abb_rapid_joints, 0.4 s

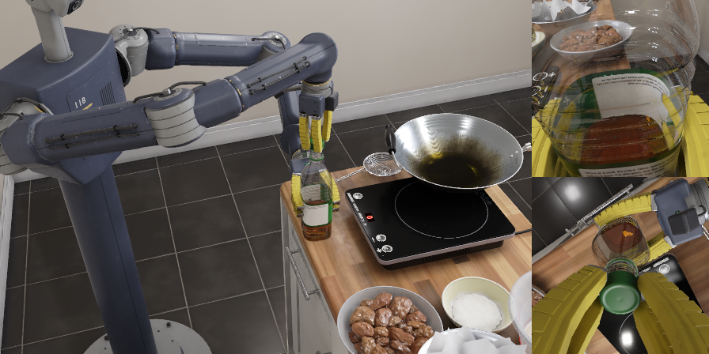R joints 107 -3 -96 59 -110 115 -156, 649 107 1192, 0 0 -100, 0 100 0, 24. L joints 71 49 -97 105 -56 -5 -48, 659 92 1000, 54 -81 -24, -83 -56 0, 72. Camera 1099 -1087 2097, -35 71 -62, 91 41 -5
T_ROB_R: MoveAbsJ [107.2,-3.3,-95.7,59.0,-109.7,114.5,-155.8], vmax, fine, tool0;
T_ROB_R: g_MoveTo 24.5;
T_ROB_L: MoveAbsJ [71.1,48.5,-96.8,104.6,-56.5,-4.8,-48.4], vmax, fine, tool0;
T_ROB_L: g_MoveTo 72.3;

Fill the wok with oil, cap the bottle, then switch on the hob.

T_ROB_R: MoveAbsJ [105.5,-2.9,-95.9,60.4,-110.1,112.7,-153.9], vmax, fine, tool0;
T_ROB_R: g_MoveTo 0.0;
T_ROB_L: MoveAbsJ [71.2,48.5,-97.0,104.6,-56.4,-4.7,-48.3], vmax, fine, tool0;
T_ROB_L: g_MoveTo 63.1;
